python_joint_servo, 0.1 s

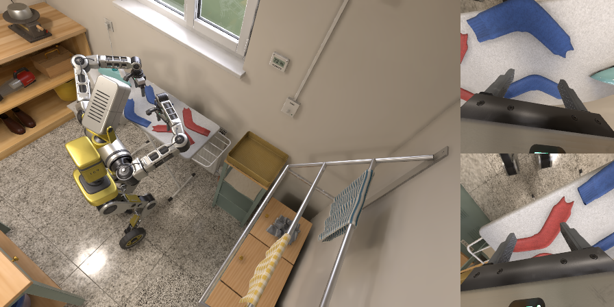R joints 106 10 -85 89 -74 98 -102, 398 25 1005, 0 0 -100, -6 100 0, 89. L joints -28 126 32 97 121 -85 20, 421 352 1015, 0 0 -100, 7 100 0, 89. Torso joints 328. Base. Camera -120 -891 2195, 49 35 -80, 75 -64 18
right.servo_j([1.859, 0.167, -1.478, 1.547, -1.288, 1.714, -1.788])
right.gripper.move(0.089)
left.servo_j([-0.487, 2.206, 0.561, 1.693, 2.118, -1.489, 0.351])
left.gripper.move(0.089)
torso.move(0.328)
base.move(0.000, 0.000, 0.000)

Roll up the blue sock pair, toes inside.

right.servo_j([1.859, 0.076, -1.470, 1.487, -1.293, 1.712, -1.825])
right.gripper.move(0.079)
left.servo_j([-0.445, 2.134, 0.537, 1.742, 2.071, -1.509, 0.265])
left.gripper.move(0.079)
